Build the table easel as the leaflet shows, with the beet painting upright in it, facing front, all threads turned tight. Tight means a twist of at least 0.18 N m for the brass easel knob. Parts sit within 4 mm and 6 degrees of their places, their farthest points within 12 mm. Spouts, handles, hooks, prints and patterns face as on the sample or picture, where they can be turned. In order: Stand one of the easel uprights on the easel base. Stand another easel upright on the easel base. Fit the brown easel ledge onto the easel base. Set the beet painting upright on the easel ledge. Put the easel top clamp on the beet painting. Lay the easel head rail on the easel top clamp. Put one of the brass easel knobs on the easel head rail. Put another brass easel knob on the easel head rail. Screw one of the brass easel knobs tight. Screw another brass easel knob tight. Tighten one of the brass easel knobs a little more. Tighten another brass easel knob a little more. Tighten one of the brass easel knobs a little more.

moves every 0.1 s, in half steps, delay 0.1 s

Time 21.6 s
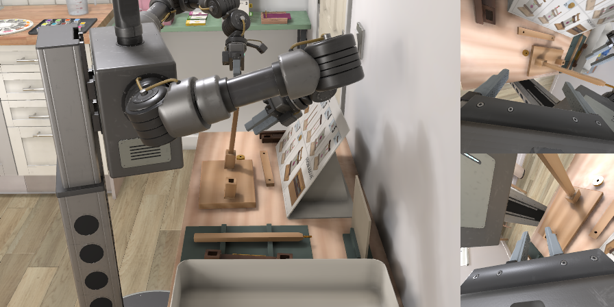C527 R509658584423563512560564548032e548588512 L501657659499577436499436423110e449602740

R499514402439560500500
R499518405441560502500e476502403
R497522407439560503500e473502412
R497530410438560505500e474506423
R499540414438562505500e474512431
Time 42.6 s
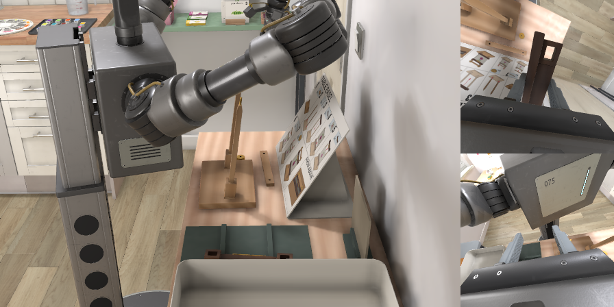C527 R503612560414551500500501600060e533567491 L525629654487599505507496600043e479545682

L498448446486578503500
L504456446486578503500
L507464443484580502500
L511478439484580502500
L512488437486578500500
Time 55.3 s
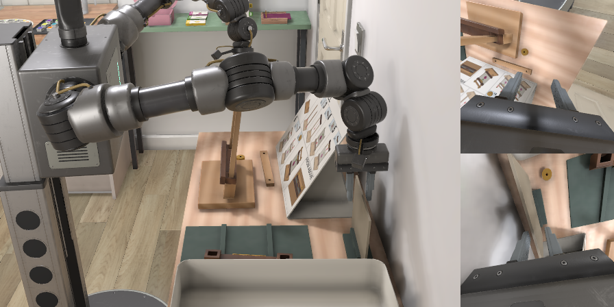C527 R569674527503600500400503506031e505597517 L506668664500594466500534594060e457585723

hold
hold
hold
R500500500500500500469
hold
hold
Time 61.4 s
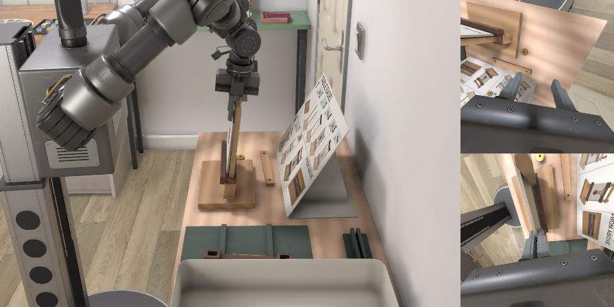C527 R497652594485599500599515499004e484557537 L506668664500594466500534594060e457585723

R503508500
R500508500
R499508499
R499510499
R497510500
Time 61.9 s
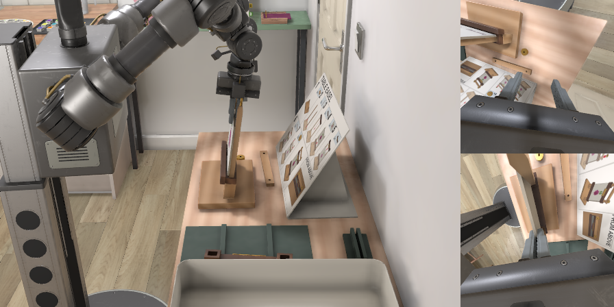C527 R498654594486599500599514499004e485558537 L506668664500594466500534594060e457585723

R497508500
R497508500
R499508499
R500500500
hold
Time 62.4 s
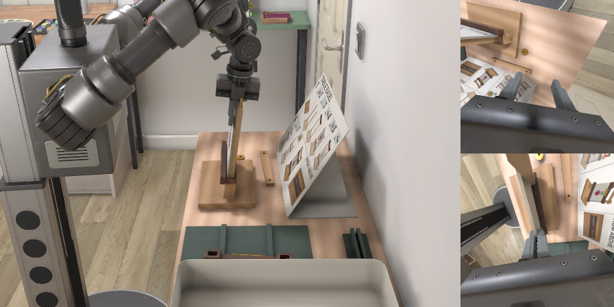C527 R497655594486599500599514499004e486559537 L506668664500594466500534594060e457585723

hold
hold
hold
hold
R499500499500500500513
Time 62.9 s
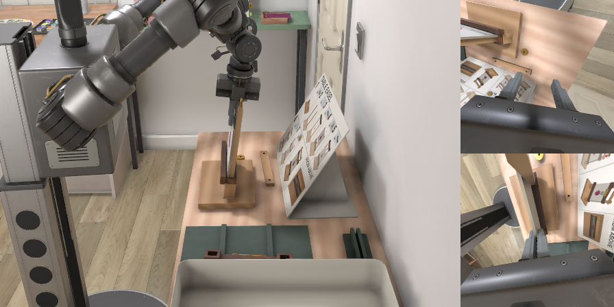C527 R497655594486599500599514499004e486559538 L506668664500594466500534594060e457585723

hold
hold
hold
R501496499
R503488500
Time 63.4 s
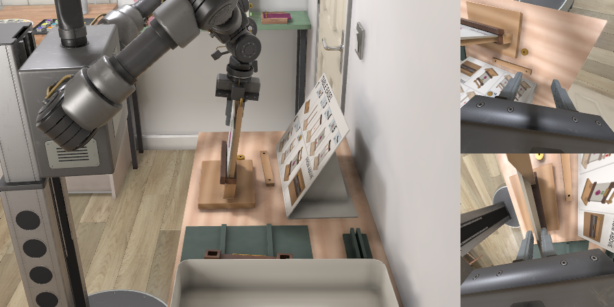C527 R497655594486599500599514499017e486558537 L506668664500594466500534594060e457585723

R504472501
R506450500
R511426497
R521404492499502501500
R526394472497510503530
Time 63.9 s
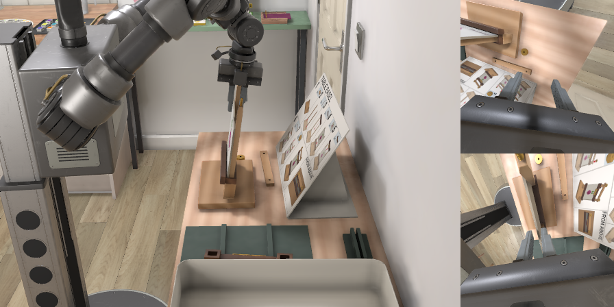C527 R500640593485599500599515499017e479551536 L506668664500594466500534594060e457585723

R526404437493526502500
R520432403490544499500
R509470379489560495500
R498510374488568492500
R491540379490570490500e504510382
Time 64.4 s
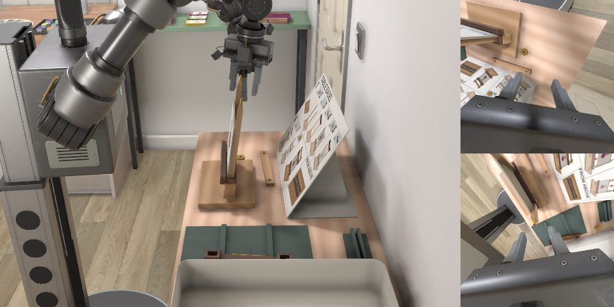C527 R504626568488599498589510457047e474544517 L506668664500594465500535594060e457585723

R486562390491570489500e507522388
R479578403493570490500
R476592412494568492500
R479600417496564493500
R485606420498560493500e522558430
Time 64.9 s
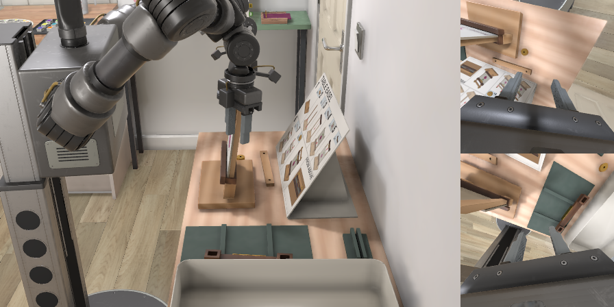C527 R499648542495600498547501412047e478554490 L506668664500594465500535594060e457585723

R493608420498554493500e522564433
R502606416500550494500e525590424
R510604413500546497500e520608415
R519600410500540497500e509612415
R524594410500536497500
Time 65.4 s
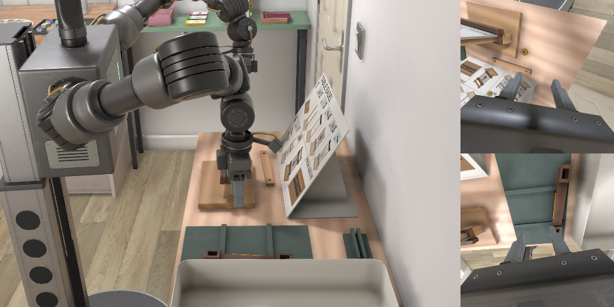C527 R500676520498600499504499400047e482579469 L506668664500594466500534594060e456585723

R525578421500528497500
R520554444500518497500e487558455
R513530468500510497500e491542469
R507512487e495522485
hold
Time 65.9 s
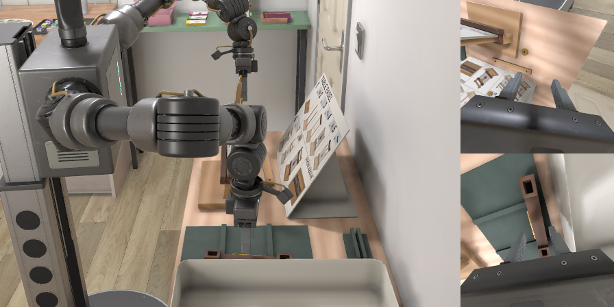C527 R504689506500600500488500401047e480593458 L506668664500594466500534594060e457585723

hold
R500498500
R500504500
R500514500
R500526500
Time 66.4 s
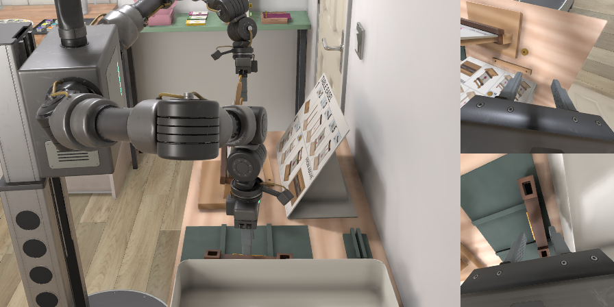C527 R504690507500600500488500401047e480593458 L506668664500594466500534594060e457585723

R501536501
R501540501
R500540500
R499532499e506530500
R500522500e503528497
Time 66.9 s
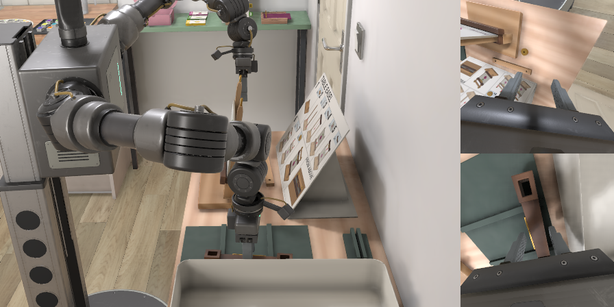C527 R504700507500600500488500401047e483601459 L506668664500594466500534594060e457585723

R500512500e501520499
Re500508497
hold
R500500500
hold
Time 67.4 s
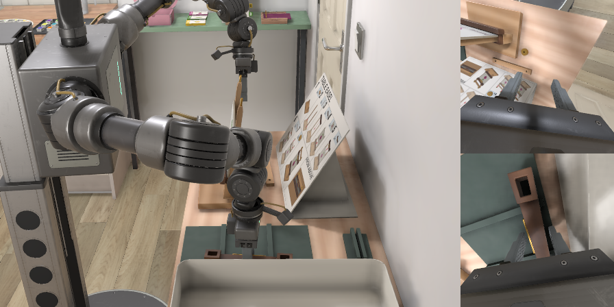C527 R504702507500600500488500401047e483603458 L506668664500594466500534594060e457585723

R500500500500500500460
R500500500500500500460
R500500500500500500460
R500500500500500500460
R500500500500500500490
R500500500500500500490
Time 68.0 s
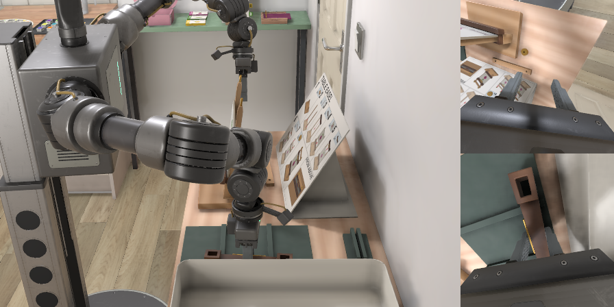C527 R504702507500600500488500401032e483603458 L506668664500594466500534594060e457585723

R500490500500500500490
R500472500
R499456501
R499448501
R500456500
R500476500
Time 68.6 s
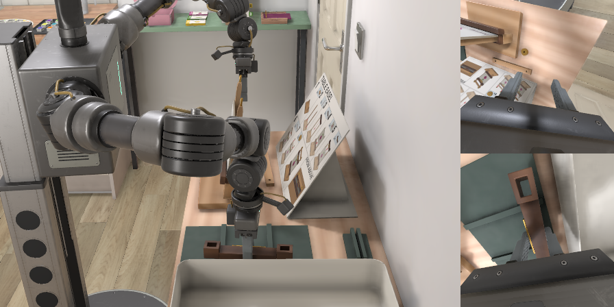C527 R505693507500600500488500401032e481598457 L506668664500594466500534594060e457585723

hold
hold
hold
R506486514499492501500
R512470531500480503500
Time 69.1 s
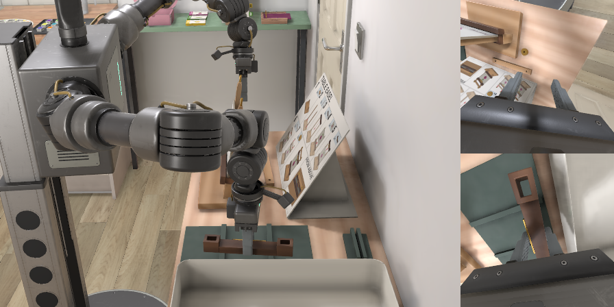C527 R504691507500600500488500401032e481596458 L506668664500594466500534594060e457585723

R519448553499464504500
R523428571499452504500
R525412584500446506500e528424581
R522404587500444506500e517406590
R521400586502444504500e507410589
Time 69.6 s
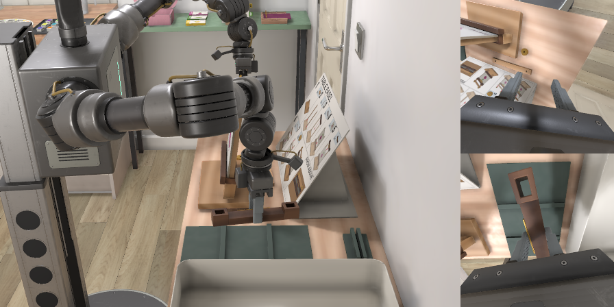C527 R510674524496600498527500404032e488580476 L506668664500594466500534594060e457585723

R519398587502442504500e502422585
R518398586503442503500e494424588
R519398584503444503500e480416594
R518400589503444503500e476422598
R513404594504444504500e476438601
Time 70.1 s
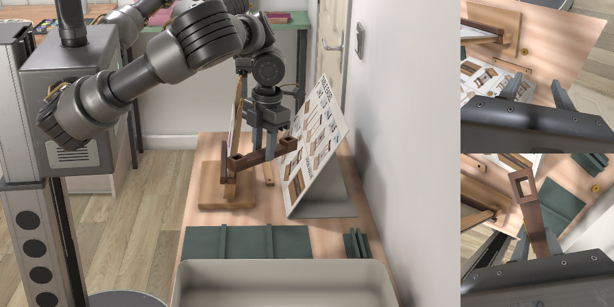C527 R515650544494600497568502427032e487563495 L506668664500594466500534594060e457585723

R503416602504444504500e476450604
R496428609507446504500e476460607
R482444618506448505500
R467462623506452505500
R454480624507456507500
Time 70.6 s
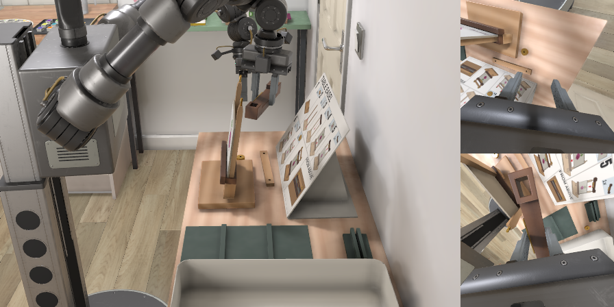C527 R514628576490599498596509474032e479549530 L506668664500594466500534594060e457585723

R450494615507464507500
R456502585506476505500
R469504553504486504500
R485502524
hold
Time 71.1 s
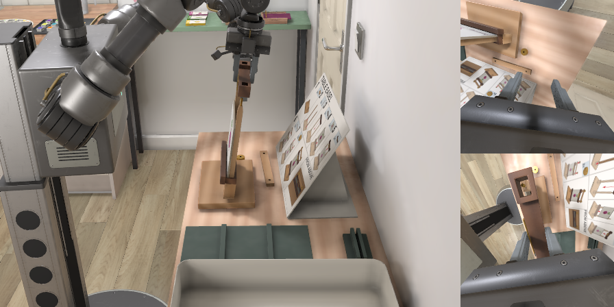C527 R504627599486599499599514499032e477550544 L506668664500594466500534594060e457585723

hold
hold
R499502499500498500500
R498506496
R497516494501498499500
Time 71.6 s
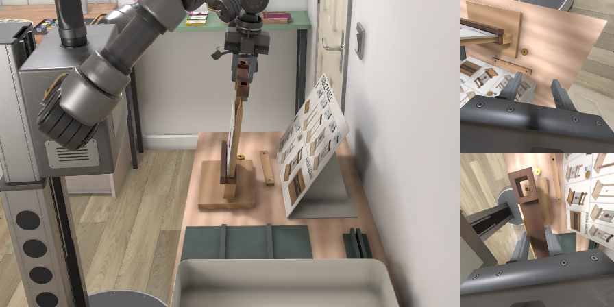C527 R504627599486599499599514500032e477551544 L506668664500594466500534594060e457585723

R496524496
R494530497
R496532499
R494536500
R493542499
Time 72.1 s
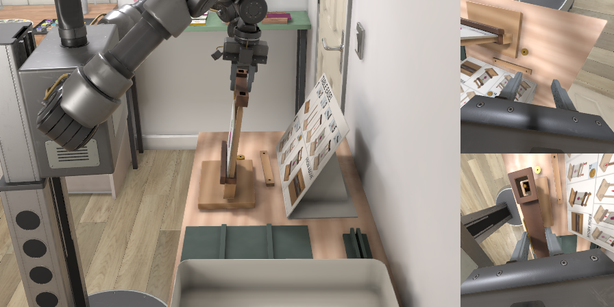C527 R503635599486599500599514500032e482555541 L506668664500594466500534594060e457585723

R492548500
R492550500
R493542499
R496530499
R497518500
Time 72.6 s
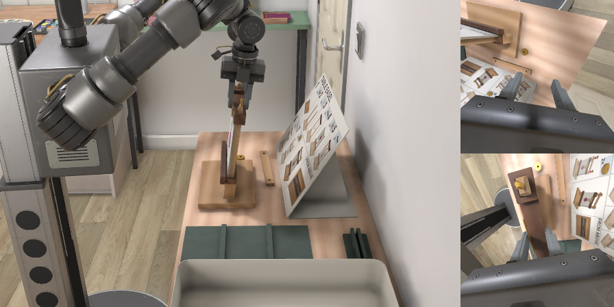C527 R501647599486599500599514500032e487561540 L506668664500594466500534594060e457585723

R497510500
hold
hold
hold
R500502500500500500513 L505508489500486506474
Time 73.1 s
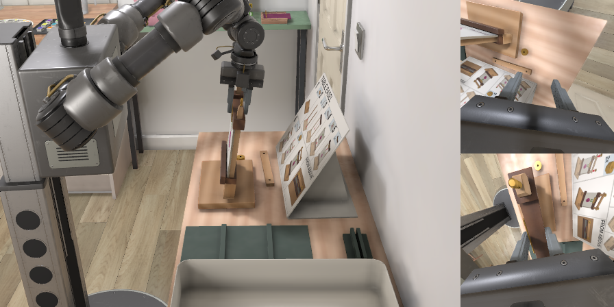C527 R501649599486599500599514500032e488562540 L506668664500594466500534594060e457585723

R500500500 L511518477500470511500
R501492499 L520532458499448518500
R504480498 L527544443499428524500
R507462498 L529550434499418530500
R511448494501504501500 L531552430500412533500e562534452
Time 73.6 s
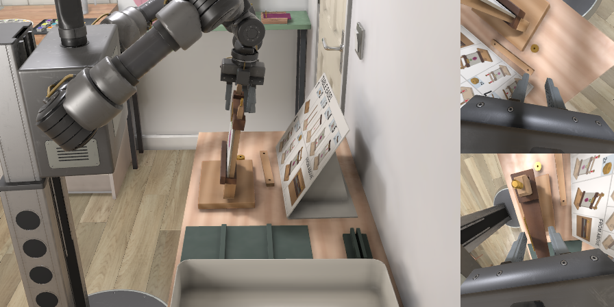C527 R501644599486599500599514500045e486559540 L512677652500594465447529580034e468591716

R530454476507524504500 L532554428500410533500e561534447
R551470455514546508515 L532554428501408531500
R565498437520560514500 L532552431499412530500
R569518430523568516500 L531548435498420528500
R563532427523572516500 L524538451499438521500
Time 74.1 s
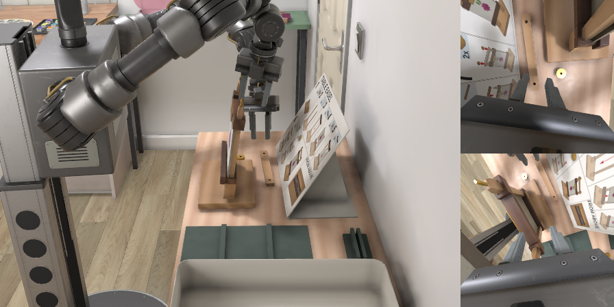C527 R514640587482596520589525463060e492565518 L520691634500594465401506516034e482603703

R549538428524570515500 L513524468500458514500
R520546423525568518500 L505510486500478506500
R498554418523568519500e488590340
R474560417522566521500e467590342
R457562421520562522500e451588354
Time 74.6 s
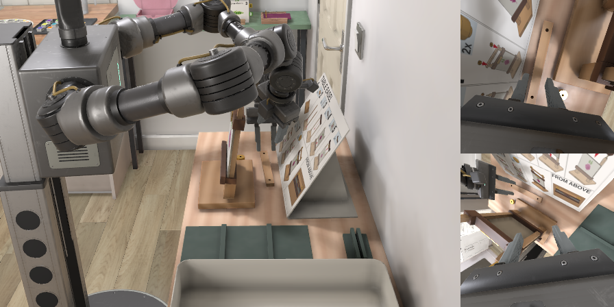C527 R518653566489586550546549426060e492588477 L522694630501594466400500496034e485606699

R447560428519560524500
R447556439518554522500
R459542456513542518500
R472528471509528514500
R487514488505514510500
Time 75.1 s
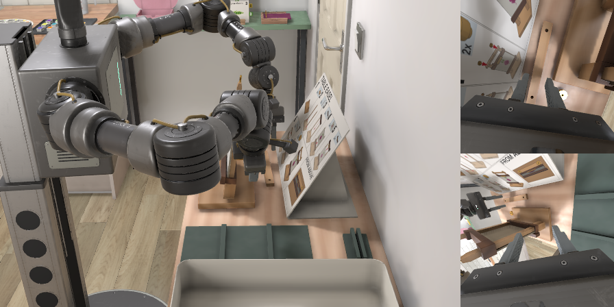C527 R507665551500577564503564423060e477605452 L522694630501594466400500496034e485606699

hold
R501500501500500500500
R500500500
hold
hold
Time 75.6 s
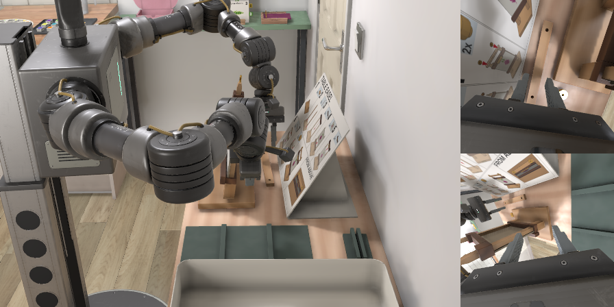C527 R506666551500576565500565424060e477606451 L522694630501594466400500496034e485606699

hold
L500512494
L500526492
L500540486
L500544483e512524481
L500536486
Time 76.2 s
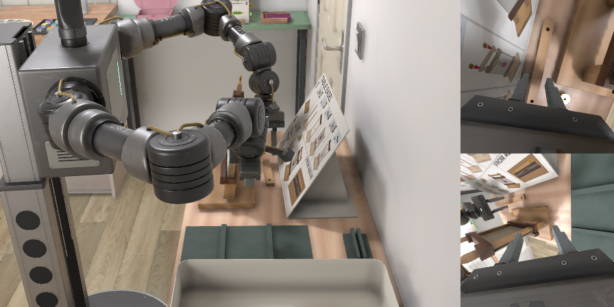C527 R506666551500576564500564424060e477606451 L522700628501594466400500496034e487611696

L500524492
L500510497
hold
hold
L500500500500500500466
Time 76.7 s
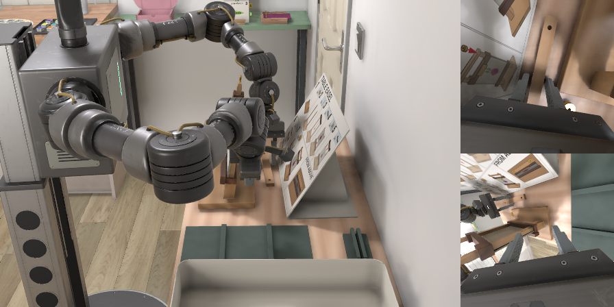C527 R506666551500576564500564424060e477606451 L522705626501594466400500496034e488613695

hold
hold
hold
L499488499
L500470500
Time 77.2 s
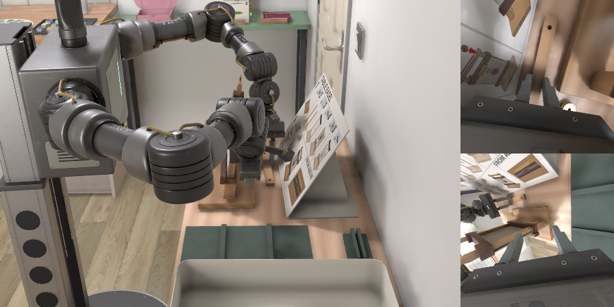C527 R506666551500576564500564424060e477606451 L522704626501594466400500496022e488612695

L500454500
L499450501
L499462501
L500480500
hold
